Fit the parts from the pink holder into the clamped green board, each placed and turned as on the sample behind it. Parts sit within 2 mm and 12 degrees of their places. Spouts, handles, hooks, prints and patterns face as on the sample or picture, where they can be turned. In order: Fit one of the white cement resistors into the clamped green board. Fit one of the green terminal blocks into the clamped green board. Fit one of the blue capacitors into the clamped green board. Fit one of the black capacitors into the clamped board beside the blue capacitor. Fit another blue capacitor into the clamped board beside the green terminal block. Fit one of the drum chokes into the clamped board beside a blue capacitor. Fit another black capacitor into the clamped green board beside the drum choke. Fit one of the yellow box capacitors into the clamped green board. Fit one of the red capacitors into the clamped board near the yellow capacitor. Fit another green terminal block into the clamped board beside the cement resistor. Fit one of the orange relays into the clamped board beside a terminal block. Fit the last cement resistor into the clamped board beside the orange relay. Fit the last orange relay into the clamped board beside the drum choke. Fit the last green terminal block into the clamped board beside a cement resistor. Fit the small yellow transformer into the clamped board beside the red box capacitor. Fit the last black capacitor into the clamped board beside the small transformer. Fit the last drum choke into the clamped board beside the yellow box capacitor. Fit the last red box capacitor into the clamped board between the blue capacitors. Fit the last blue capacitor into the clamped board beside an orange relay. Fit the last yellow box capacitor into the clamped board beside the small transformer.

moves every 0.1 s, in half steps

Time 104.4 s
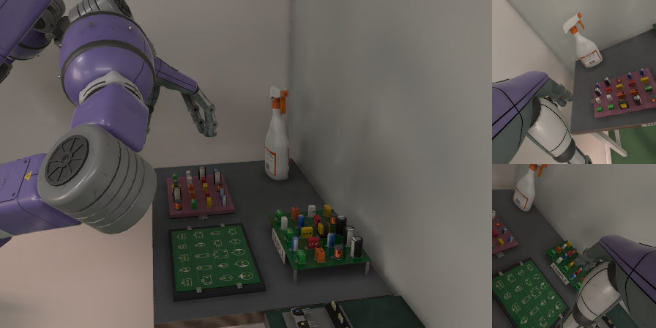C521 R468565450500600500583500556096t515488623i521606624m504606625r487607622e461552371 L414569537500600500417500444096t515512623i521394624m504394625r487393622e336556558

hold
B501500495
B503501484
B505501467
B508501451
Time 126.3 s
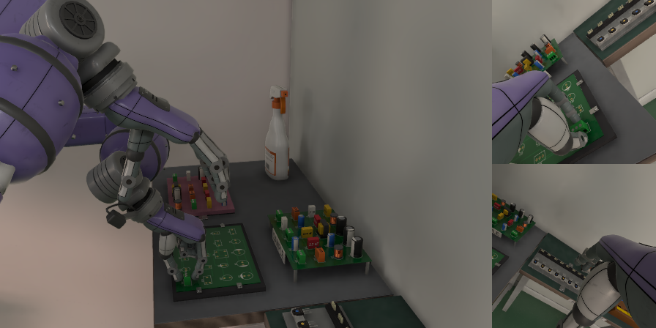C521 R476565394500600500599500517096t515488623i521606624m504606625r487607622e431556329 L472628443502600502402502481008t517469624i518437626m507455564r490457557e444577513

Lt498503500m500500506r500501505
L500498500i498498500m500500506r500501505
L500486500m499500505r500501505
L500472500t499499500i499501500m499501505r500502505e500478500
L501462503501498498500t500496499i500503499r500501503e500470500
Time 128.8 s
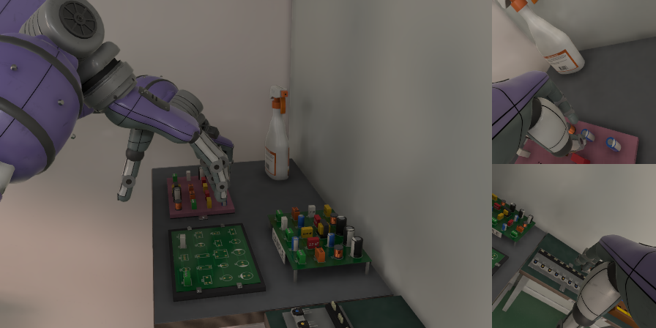C521 R476564394500600500599500517096t515488623i521606624m504606625r487607622e431556329 L481619531501600501445502417008t515470624i515437625m506456574r490460566e406571555

hold
hold
L500500500
L500502500
L501510498498500499500
L501520498
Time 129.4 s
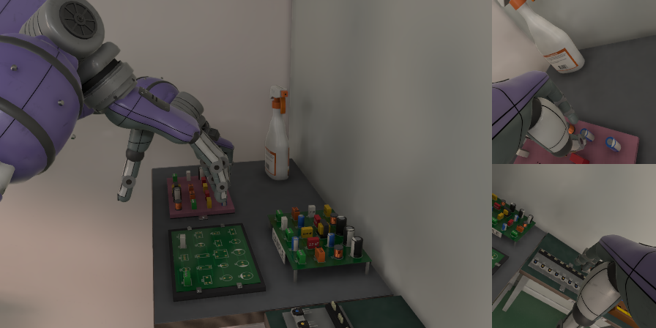C521 R476565394500600500599500517096t515488623i521606624m504606625r487607622e431556329 L482621531501600502445502416008t515470624i515437625m506456574r490460566e406572555

L501524498
L500524500
L500520500
L500516500t500498500i500502500
L500510500t500496500i500504500
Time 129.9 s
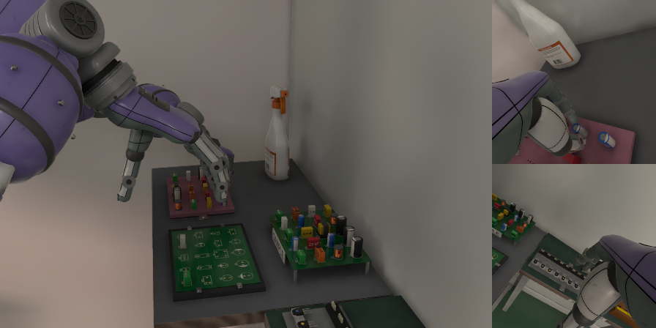C521 R476565394500600500599500517096t515488623i521606624m504606625r487607622e431556329 L482626531501600502445502416007t515469624i515438625m506456574r490460566e406574555

hold
Lt500496500i500504500
Lt500497500i500504500
Lt500498499i500502499
Lt501492498i501508497m500500498r500500498
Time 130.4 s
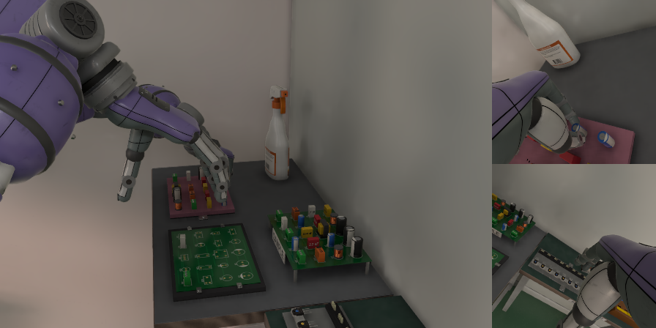C521 R476565394500600500599500517096t515488623i521606624m504606625r487607622e431556329 L482626531501600502445502416003t515467624i516441625m506456574r490460566e406574555

Lt502486495i503514494m500500497r500500497
L500488500t502484494i503515494m500500497
L500474500m500500497r500500497
L500460500t502485495m500500497r500500497
L499452497500502500500m500500497
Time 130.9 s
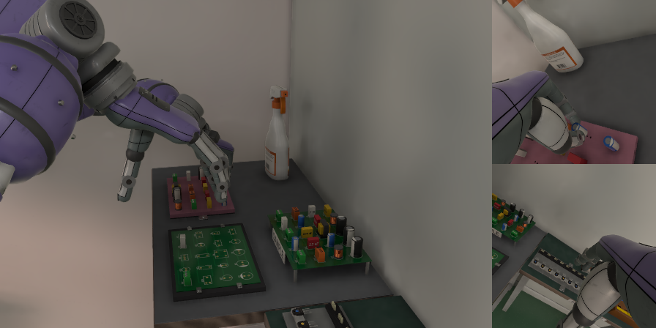C521 R476565394500600500599500517096t515488623i521606624m504606625r487607622e431556329 L482620531501600501445502416001t515465624i517442625m506456569r490460561e406573555

L500454486500510500500m500500497r500499497
L502464470500520500500e501482498
L505476440500534500500m500500497r500499497e509484494
L506486417500548500500e512490494
L509492399500560500500m500500497r500499498e516492491
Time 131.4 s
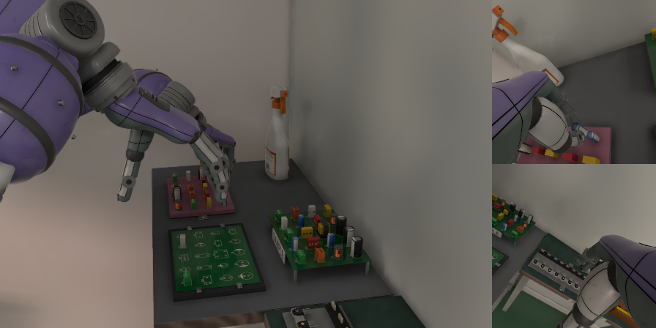C521 R476565394500600500599500517096t515488623i521606624m504606625r487607622e431556329 L483613517502600501423502436001t515465624i517442625m506456565r490458557e407569554

L509496392500566500500
L507498391500566500500
L507502388497566501500t503485495m500499499r500499499
L508500389497566501500e531496480
L508500389498568499500
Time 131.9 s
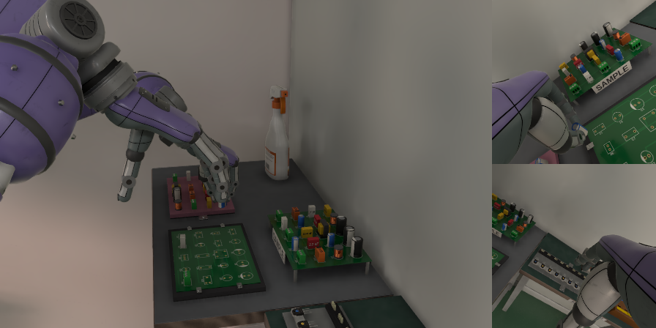C521 R476565394500600500599500517096t515488623i521606624m504606625r487607622e431556329 L485613489502600500401502490001t515465624i517442625m506455563r490457556e415568549

L509500392500566500500
L508502389500566500500
L508506394497562501500e542502463
L508510404497558501500
L506516424498548499500
